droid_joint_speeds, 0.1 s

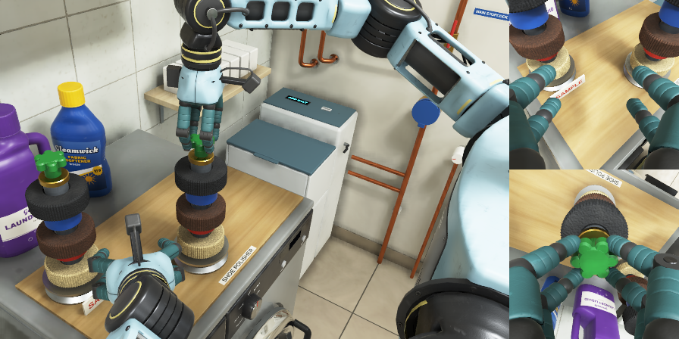R joints 114 21 -100 76 -69 94 120, 520 -75 281, 1 0 -100, -41 91 -1, 22, tips 19 -19 130, 19 19 130, -19 18 130, -19 -18 130. L joints 81 73 -99 133 -147 28 -39, 493 120 173, 66 -56 -50, -64 -77 0, 70, tips 19 43 131, 19 -43 131, -19 -43 131, -19 43 131. Torso joints 731. Base. Camera 129 452 678, 39 -72 -57, -85 -51 7

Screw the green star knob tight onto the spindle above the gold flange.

[0.06, -0.01, -0.10, 0.00, 0.11, -0.05, 1.03, 0.94, 0.000, 0.000, 0.000, 0.000, 0.000, 0.000, 0.000, 0.000, 0.000, 0.000, 0.000, 0.000, -0.01, 0.00, 0.00, 0.00, -0.02, -0.01, 0.01, 0.38, 0.000, 0.000, 0.000, 0.000, 0.000, 0.000, 0.000, 0.000, 0.000, 0.000, 0.000, 0.000, 0.003, 0.000, 0.000, 0.00]
